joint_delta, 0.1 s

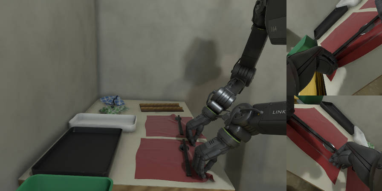R joints 6 18 -59 96 -19 -65 69, 368 -27 11, -1 3 -100, 100 -2 -1, 0, tips 11 46 103, 19 40 105, 3 38 104, -10 38 102, -24 40 92. L joints 14 43 -69 104 -8 -55 80, 371 153 11, -1 -4 -100, -100 1 1, 0, tips 14 -40 100, 18 -49 104, 3 -47 103, -10 -46 102, -24 -48 92. Torso joints 935. Base. Camera 529 714 373, 5 -97 -24, -100 -6 2

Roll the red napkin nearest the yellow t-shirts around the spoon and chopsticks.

R499501500500497502502500t504516492i497489495m501496498r500500500l500500500 L501498499495501501499500t501491496i499508497m500501499r500499500l500500500 B500500500
